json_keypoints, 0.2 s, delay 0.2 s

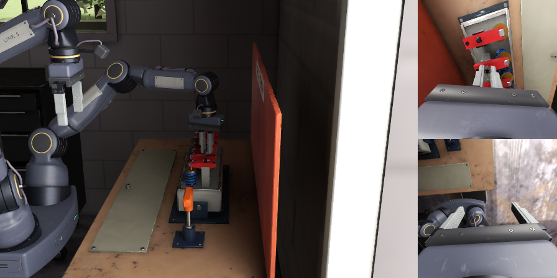R 309 -275 437, 0 0 -100, 0 -100 0, 110. L 604 172 190, 0 0 -100, -94 35 0, 14. Base. Camera 672 -1368 738, -4 95 -32, 100 4 -1
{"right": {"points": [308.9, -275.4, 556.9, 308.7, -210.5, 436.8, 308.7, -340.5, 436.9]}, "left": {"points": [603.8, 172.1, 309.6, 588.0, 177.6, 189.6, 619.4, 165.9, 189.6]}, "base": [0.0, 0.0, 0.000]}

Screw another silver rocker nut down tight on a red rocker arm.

{"right": {"points": [308.9, -275.5, 556.9, 308.8, -210.6, 436.9, 308.8, -340.6, 437.0]}, "left": {"points": [604.5, 171.9, 309.0, 600.4, 181.1, 189.0, 607.6, 162.4, 189.0]}}
